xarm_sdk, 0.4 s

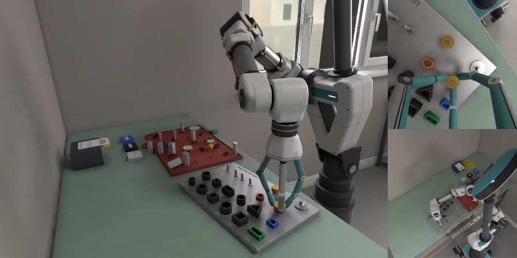R 438 228 871, -1 0 -100, -42 91 0, 23, tips 0 -18 198, 16 8 199, -14 11 198. Base. Camera 806 703 1301, -28 -90 -34, -95 31 -5
arm.set_servo_cartesian([438.4, 227.6, 871.3, 179.8, -0.3, -154.9])
arm.set_gripper_position(110)
arm.move_thumb(0.0, -17.8, 198.3)
arm.move_index(15.9, 7.8, 199.2)
arm.move_middle(-14.1, 10.5, 198.4)
base.move(0.0, 0.0, 0.0)

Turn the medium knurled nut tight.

arm.set_servo_cartesian([438.3, 227.2, 875.8, 179.8, -0.2, -155.3])
arm.set_gripper_position(145)
arm.move_thumb(0.0, -20.0, 198.5)
arm.move_index(20.2, 10.4, 199.7)
arm.move_middle(-18.1, 12.6, 198.9)
base.move(0.0, 0.2, 0.0)
